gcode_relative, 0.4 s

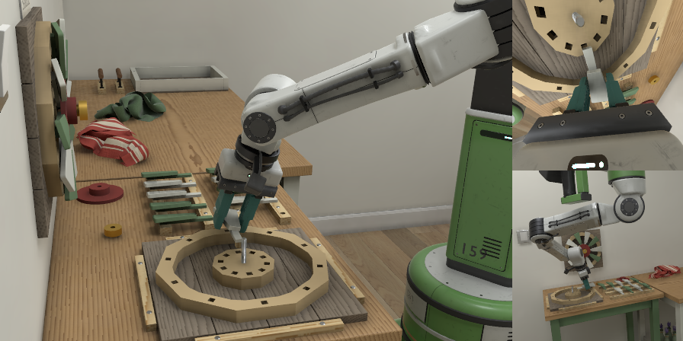R 757 -179 65, 5 -33 -94, 79 -57 24, 32. Base. Camera 1448 435 483, -73 -60 -33, -64 77 2

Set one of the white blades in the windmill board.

G91 G1 X-0.2 Y0.1 Z-11.4 A-0.2 B-0.1 C-0.2 S9.8
